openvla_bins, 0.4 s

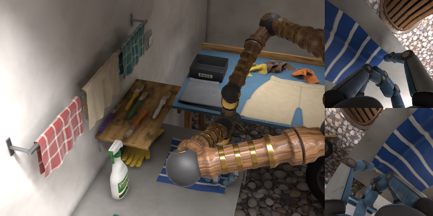R 295 164 1870, 2 81 59, -95 -18 27, 50, tips 0 -32 175, -27 0 110, 0 37 179, 15 0 140. L 231 303 1683, 2 81 59, 95 18 -27, 50, tips 0 32 175, -27 0 110, 0 -37 179, 12 0 140. Base. Camera 2206, -1 -81 -59

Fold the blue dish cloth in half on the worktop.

122 144 148 128 128 128 64 128 128 128 128 128 128 128 128 128 128 128 128 123 147 145 128 128 129 65 128 128 128 128 128 128 128 128 128 128 128 128 128 128 128
